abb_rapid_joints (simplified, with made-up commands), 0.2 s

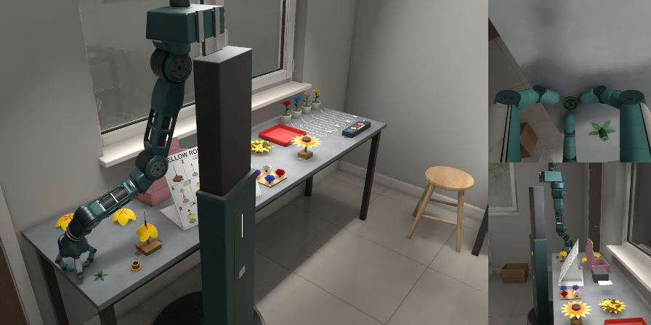R joints -65 12 59 -37 -44 -119, 289 337 -2, 0 0 -100, -91 -42 0, 36, tips 0 -26 137, 23 13 136, -23 13 136. Torso joints 790. Base. Camera -724 1050 996, 41 -79 -46, -89 -46 0
MoveAbsJ [-64.8,11.5,59.4,-36.5,-44.2,-119.3], v10, fine, tool0;
g_MoveTo 35.8;
Set_thumb [0.0,-26.4,136.6];
Set_index [22.5,13.0,136.4];
Set_middle [-22.7,13.1,136.4];
Set_torso [790.2];
Set_base [0.0,0.0,0.0];

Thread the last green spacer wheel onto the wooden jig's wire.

MoveAbsJ [-64.7,11.6,59.0,-36.7,-43.9,-119.0], v10, fine, tool0;
g_MoveTo 36.0;
Set_thumb [0.0,-26.6,137.0];
Set_index [22.9,13.0,136.6];
Set_middle [-23.1,13.2,136.7];
